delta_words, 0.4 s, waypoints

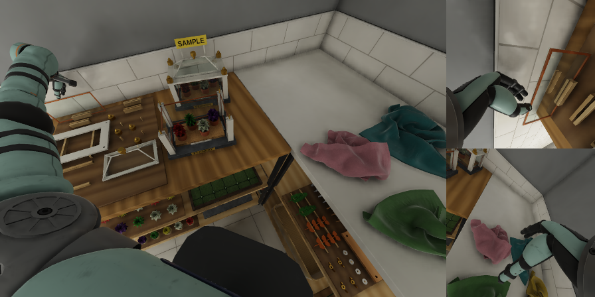R 400 205 145, 0 100 0, 14 0 99, 81, tips 13 -10 103, 18 89 104, 3 90 105. L -683 357 528, -53 82 -22, 34 -3 -94, 14, tips 13 -26 105, 20 -53 106, 5 -53 105. Base. Head 20 47. Camera 493, -5 83 55, 100 6 0

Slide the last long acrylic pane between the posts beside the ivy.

R right 0t500500500i500500500 L down 8 tipaway 1 tipleft 1 close 1t500500500i500500500m500500500 B500500500 E499500
